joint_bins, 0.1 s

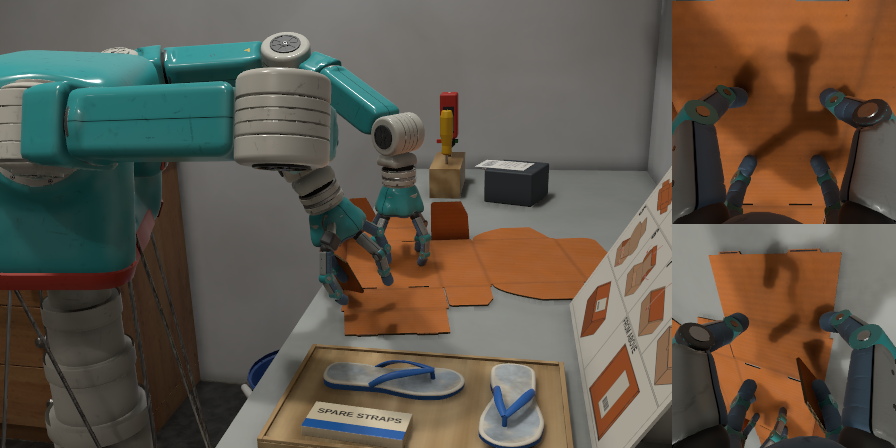R joints 89 53 -89 124 59 -74 -28, 448 -150 57, 41 2 -91, -54 81 -22, 85, tips 0 -49 123, 49 0 123, 0 50 123, -50 0 123. L joints 99 22 -103 64 109 -66 -87, 543 53 15, 0 0 -100, 81 59 0, 85, tips 0 50 123, 50 0 123, 0 -49 123, -48 0 123. Torso joints 308. Base. Camera 310 -1129 447, 10 95 -30, 99 -12 -4

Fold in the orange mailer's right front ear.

131 122 130 120 133 127 125 173 128 128 128 128 128 128 128 128 128 128 128 128 128 128 128 128 128 128 128 171 128 128 128 128 128 128 128 128 128 128 128 128 128 128 128 128
